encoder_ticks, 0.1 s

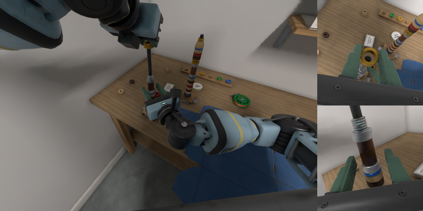R joints 91 30 -86 121 -26 -70 -94, 563 -17 952, 94 33 0, 33 -94 0, 47. L joints 140 22 -83 106 67 -74 -116, 564 -16 1124, 69 -33 -65, -43 -90 0, 28. Torso joints 361. Base. Head -6 49. Camera 208 -8 1259, 66 -7 -75, -10 -99 0
3081,2389,1075,3430,1753,1250,975,47,3636,2303,1107,3251,2816,1202,723,28,361,0,0,2048,1982,2602

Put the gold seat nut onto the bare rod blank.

3082,2386,1076,3423,1755,1254,975,47,3609,2311,1089,3280,2777,1212,749,25,361,0,0,2048,1982,2601
